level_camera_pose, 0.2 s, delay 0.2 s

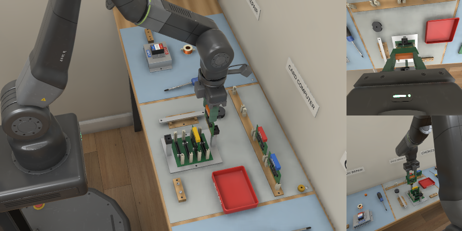R 106 943 793, 1 100 0, 24 0 -97, 47. Base. Camera 1121, 0 77 63, 100 0 0
R526736448501600500524500403047 B500500500

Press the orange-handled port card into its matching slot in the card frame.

R524743447500600500524500403037
